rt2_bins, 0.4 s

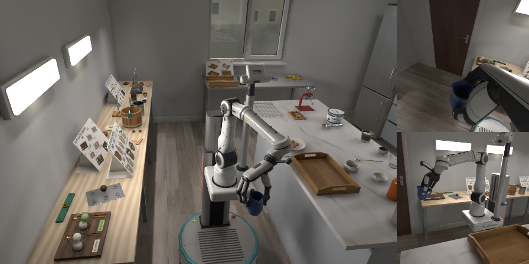R 573 19 371, 40 -1 -92, -2 -100 0, 63, tips 21 25 176, 29 109 178, 5 110 178, -18 103 173, -39 125 155. Base. Camera 1485 -376 1242, -87 12 -47, 13 99 1

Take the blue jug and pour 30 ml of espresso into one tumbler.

0 127 127 128 128 128 128 164 128 128 128 128 128 128 128 128 128 128 128 128 128 128 128 149 112 110
